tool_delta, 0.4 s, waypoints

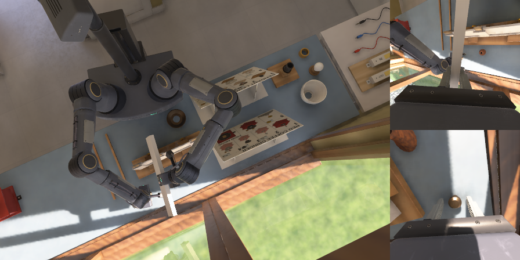R -260 1498 -149, 0 100 0, 21 0 -98, 56. L -145 1178 -50, -51 85 -13, 81 52 26, 19. Base. Camera 1520, 0 99 14, 100 0 0

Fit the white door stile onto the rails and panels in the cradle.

R500500500500500500460 L500500499500500500482 B500500500
